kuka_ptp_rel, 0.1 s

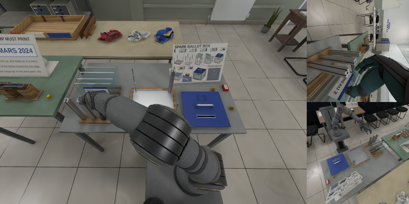R joints -84 28 -30 101 45 5 -83, 376 460 293, 62 0 -79, 0 100 -1, 46, tips 13 10 105, 18 68 106, 3 69 105. Torso joints 580. Base. Head 0 56. Camera 10 160 820, 56 0 -83, 0 -100 0

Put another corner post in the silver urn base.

PTP_REL {A1 2.57, A2 2.38, A3 4.27, A4 -0.76, A5 0.11, A6 -2.99, A7 -0.01}
GRIP(46.3)
